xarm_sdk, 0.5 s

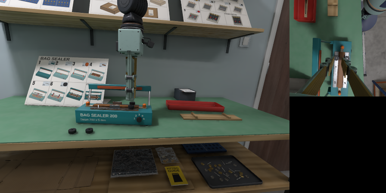R 519 -464 116, 0 0 -100, 21 98 0, 33. Base. Camera 541 101 237, -14 -96 -23, -99 13 4
arm.set_servo_cartesian([519.3, -463.7, 116.1, -180.0, 0.0, 168.0])
arm.set_gripper_position(162)
base.move(0.0, 0.0, 0.0)

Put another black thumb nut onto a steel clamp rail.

arm.set_servo_cartesian([553.7, -424.1, 124.7, -180.1, 0.0, 211.5])
base.move(-0.1, 0.0, 0.0)
